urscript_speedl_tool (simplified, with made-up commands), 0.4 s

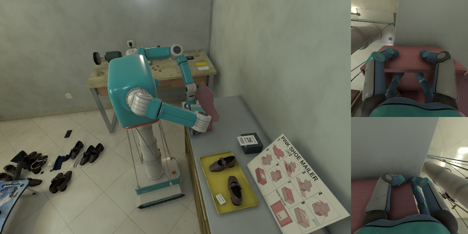R 67 1004 913, -9 99 -15, -91 -2 42, 7, tips 0 -14 121, 5 0 122, 0 6 123, -12 0 120. L 68 958 1128, 1 100 -3, 42 2 91, 48, tips 0 36 122, 37 0 122, 0 -26 120, -27 0 121. Base. Camera 1842, -4 67 74, 100 6 0

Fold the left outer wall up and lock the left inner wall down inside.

right: speedl(in_tool([0.000, 0.000, 0.000, 0.00, 0.00, 0.00]), a=5)
right: rq_move(255)
right: set_thumb([0.000, 0.000, 0.000])
right: set_index([0.000, 0.000, 0.000])
right: set_middle([0.000, 0.000, 0.000])
right: set_ring([0.000, 0.000, 0.000])
left: speedl(in_tool([0.006, 0.006, 0.029, -0.04, 0.03, -0.01]), a=5)
left: rq_move(150)
left: set_thumb([0.000, -0.001, 0.003])
left: set_index([0.004, 0.000, 0.002])
left: set_middle([0.000, -0.011, 0.007])
left: set_ring([-0.010, 0.000, 0.004])
set_base([0.000, 0.000, 0.000])
